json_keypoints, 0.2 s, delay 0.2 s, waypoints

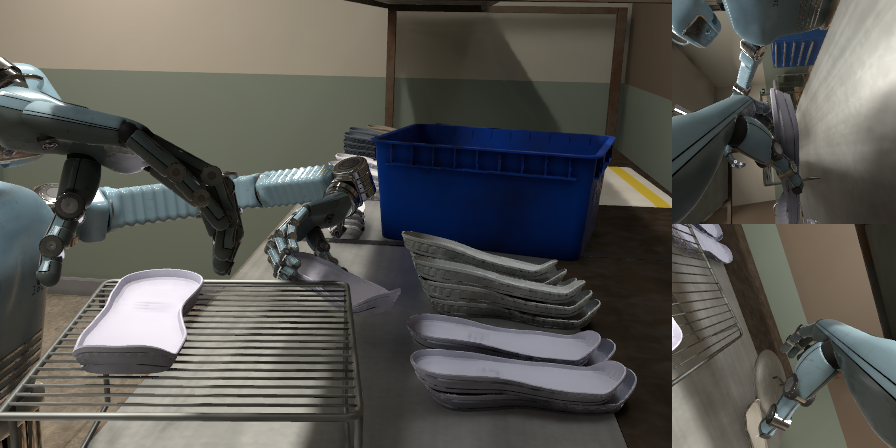R 540 -539 1273, 18 -44 -88, 95 31 4, 108, tips 16 23 127, 24 155 127, 6 155 127, -11 157 122, -28 156 103. L 573 121 1064, 51 -63 -59, 75 66 -6, 81, tips 16 -44 128, 25 -143 129, 7 -140 128, -11 -139 122, -27 -142 106. Camera 780 -1121 1459, -14 96 -24, 99 14 2
{"right": {"points": [518.8, -486.5, 1378.8, 479.2, -558.8, 1270.6, 600.8, -519.1, 1275.3], "thumb": [15.8, 23.2, 126.5], "index": [24.4, 155.2, 127.0], "middle": [6.5, 155.3, 127.4], "ring": [-11.4, 156.6, 121.9], "little": [-27.9, 155.6, 102.8]}, "left": {"points": [512.4, 195.9, 1134.7, 611.0, 153.9, 1060.8, 535.9, 87.1, 1067.3], "thumb": [16.0, -44.3, 128.3], "index": [24.6, -143.1, 128.9], "middle": [6.6, -140.0, 127.5], "ring": [-11.2, -139.1, 122.2], "little": [-27.4, -141.5, 106.1]}}

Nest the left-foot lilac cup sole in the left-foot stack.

{"right": {"points": [519.1, -486.8, 1378.8, 479.5, -558.9, 1270.6, 601.1, -519.2, 1275.3], "thumb": [15.7, 23.2, 126.5], "index": [23.8, 155.5, 126.5], "middle": [6.5, 155.3, 127.5], "ring": [-11.4, 156.6, 121.8], "little": [-27.9, 156.3, 103.5]}, "left": {"points": [564.1, 129.5, 1154.6, 666.2, 111.2, 1080.8, 622.9, 38.2, 1088.1], "thumb": [16.0, -51.3, 128.3], "index": [24.6, -139.1, 128.9], "middle": [5.6, -131.0, 127.5], "ring": [-11.2, -137.1, 122.2], "little": [-27.4, -139.5, 106.1]}}
